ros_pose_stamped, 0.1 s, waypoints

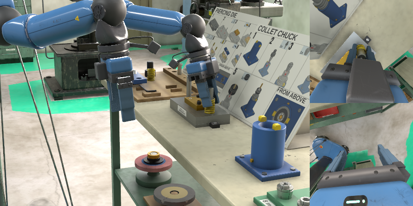R 574 -283 139, 13 -1 -99, 64 -76 9, 94. L 657 130 56, 30 -8 -95, -26 -96 0, 29. Base. Camera 1061 -1270 489, -37 88 -29, 92 38 0
right_pose: {position: {x: 0.5738, y: -0.2834, z: 0.1394}, orientation: {x: 0.937, y: 0.344, z: 0.058, w: 0.026}}
right_gripper: {position: 0.0940}
left_pose: {position: {x: 0.6574, y: 0.1301, z: 0.0560}, orientation: {x: 0.979, y: -0.132, z: 0.154, w: 0.019}}
left_gripper: {position: 0.0291}
base: {forward: 0.0000, left: 0.0000, turn_left: 0.000}

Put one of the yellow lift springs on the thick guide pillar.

right_pose: {position: {x: 0.5740, y: -0.2835, z: 0.1391}, orientation: {x: 0.937, y: 0.344, z: 0.058, w: 0.026}}
left_pose: {position: {x: 0.6574, y: 0.1300, z: 0.0559}, orientation: {x: 0.980, y: -0.131, z: 0.149, w: 0.020}}
left_gripper: {position: 0.0402}
base: {forward: 0.0002, left: -0.0004, turn_left: 0.000}
